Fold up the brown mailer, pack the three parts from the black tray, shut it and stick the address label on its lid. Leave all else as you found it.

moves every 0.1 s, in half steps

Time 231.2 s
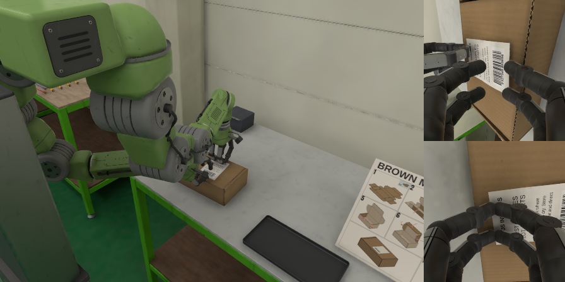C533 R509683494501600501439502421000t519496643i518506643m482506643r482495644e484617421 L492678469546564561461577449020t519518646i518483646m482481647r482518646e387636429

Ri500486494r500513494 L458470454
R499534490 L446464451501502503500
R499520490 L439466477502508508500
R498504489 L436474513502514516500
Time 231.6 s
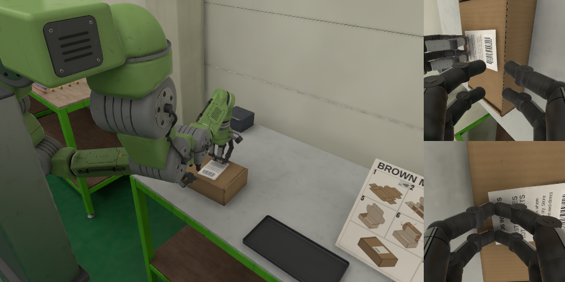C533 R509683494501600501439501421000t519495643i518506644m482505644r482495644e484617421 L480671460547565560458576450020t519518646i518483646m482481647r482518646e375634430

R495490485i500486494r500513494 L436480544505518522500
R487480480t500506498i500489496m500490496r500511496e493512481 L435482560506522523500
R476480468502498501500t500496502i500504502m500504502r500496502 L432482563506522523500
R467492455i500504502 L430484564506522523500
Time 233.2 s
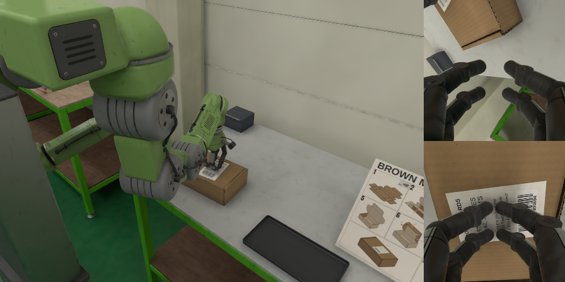C533 R502683484500600501440501420002t519492646i518509646m482510646r482492646e480623410 L451663487540576551421557477020t519518646i518482646m482481647r482518646e363629411

R501512496 L493498507t500509500i500490500m500491500r500510500
Rr500498501
Rt500498501 Lt500503500
Ri500500501m500500501 Lr500501500
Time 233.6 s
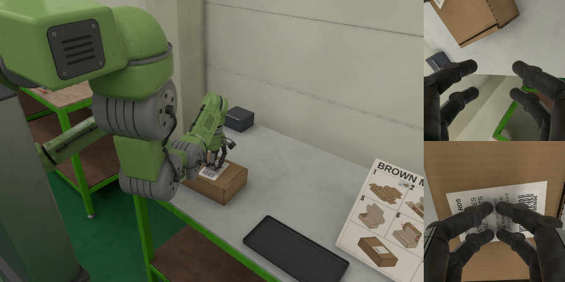C533 R502683484500600501439501420002t519492646i518509646m482510646r482492646e480622410 L449663488540576551420556479039t519527646i518473646m482473647r482528647e364629410

R499510494t499498502
R497496493t499497502r500497502
R493484488
R483482475r500499500
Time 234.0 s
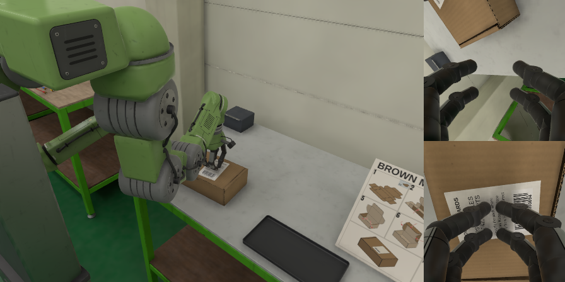C533 R501681483500600500439500420004t518489648i518510647m482510647r482489648e479622409 L450663488540576551420556479040t519528647i518472646m482473647r482528647e364629410

R471490460t500501499r500501499
R473502461t501501499
R481514474
R492522487
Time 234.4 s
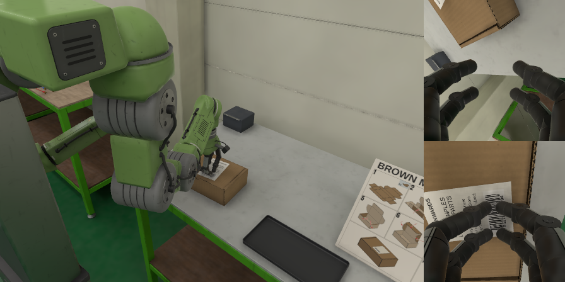C533 R496682476500600501440501420003t519490647i518510647m482510647r482490647e476625402 L449663488540576551420556479040t519528647i518472646m482473647r482528647e364629410

R499524497
R502514501
R499512497
R499498497
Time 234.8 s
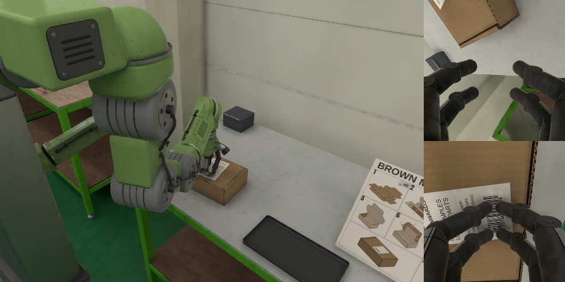C533 R496683476500600500439501420003t519490646i518509647m482509647r482491646e476625402 L449663488540576551420556479040t519528647i518472646m482473647r482528647e364629410

R502482497t500497501i500503500m500503500r500496501
R504460493t500491500i500509499m500509499r500491500
R509446482504506498500t500486500i500514500m500514500r500486500
R518448462510516495500t500485500i500516500m500516500r500485500
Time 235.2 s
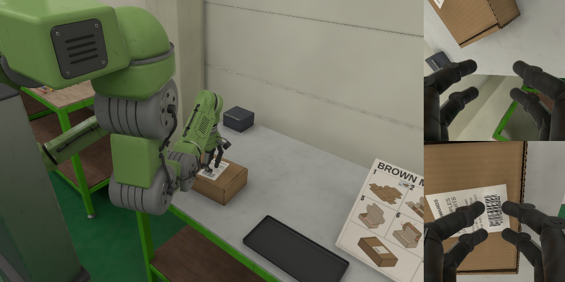C533 R498675474502600503437503422023t519480647i518519647m482519647r482481647e476624400 L450663488540576551420556479040t519528647i518472646m482473647r482528647e364629410

R527456444516524494500
R535464435518528495500
R538468434518530495500r500497500
R538470434517530492500
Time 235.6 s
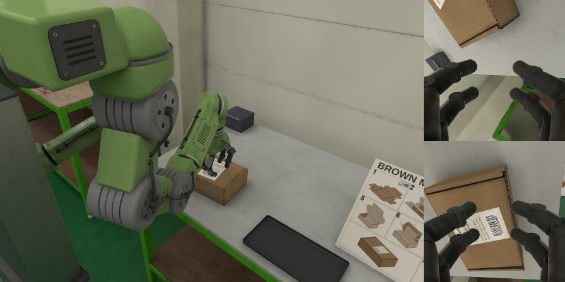C533 R506667460508598515423516439039t519472647i518528647m482528647r482473647e473625384 L450663488540576551420556479040t519528647i518472646m482473647r482528647e364629410

R538470434517530492500
R536468433517530492500
R534468436517530492500
R529476448513526494500
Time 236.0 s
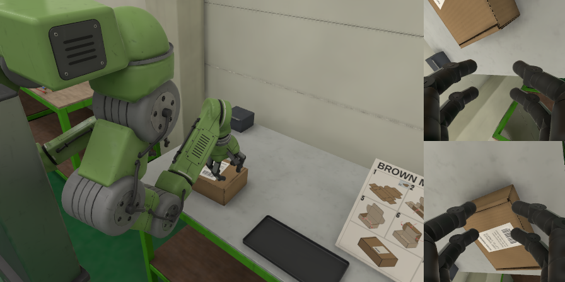C533 R513661448517595525413526458039t519472647i518528647m482528647r482472647e467627369 L450663488540576551420556479040t519528647i518472646m482473647r482528647e364629410

R522484459509518497500
R513490477505510496500
hold
hold
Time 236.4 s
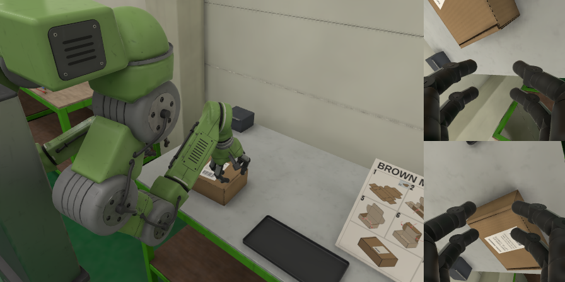C533 R516658443521594528411530467039t519472647i518528647m482528647r482472647e464627364 L450663488540576551420556479040t519528647i518472646m482473647r482528647e364629410

hold
hold
R500500500 L498498496
L495498497
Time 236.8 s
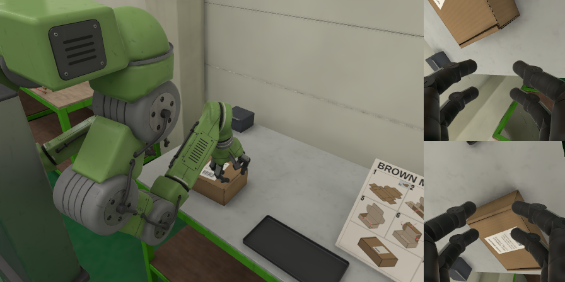C533 R516658443522594528411530467039t519472647i518528647m482528647r482472647e464627365 L449663488540576551420556479040t519528647i518472646m482473647r482528647e364629410

R500502500 L495498497
hold
R500500500
hold
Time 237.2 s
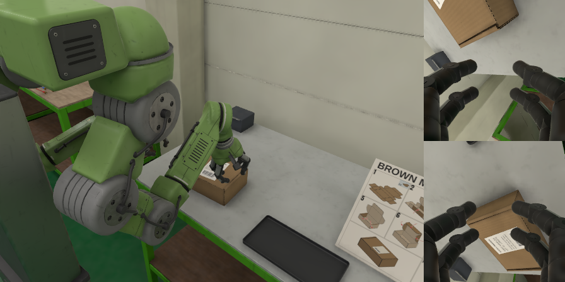C533 R516659443522594527411530467039t519472647i518528647m482528647r482472647e465627365 L449663488540576551420556479040t519528647i518472646m482473647r482528647e364629410

hold
hold
hold
hold
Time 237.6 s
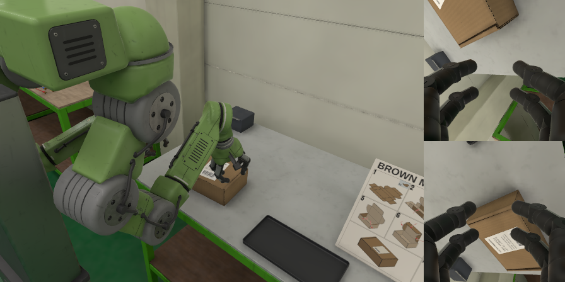C533 R516659443522594527411530467039t519472647i518528647m482528647r482472647e465627365 L449663488540576551420556479040t519528647i518472646m482473647r482528647e364629410

hold
hold
hold
hold
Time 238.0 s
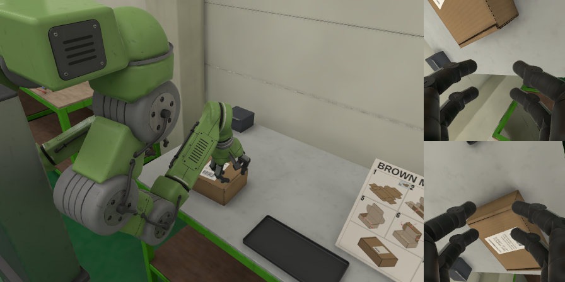C533 R516659443522594527411530467039t519472647i518528647m482528647r482472647e465627365 L449663488540576551420556479040t519528647i518472646m482473647r482528647e364629410

done
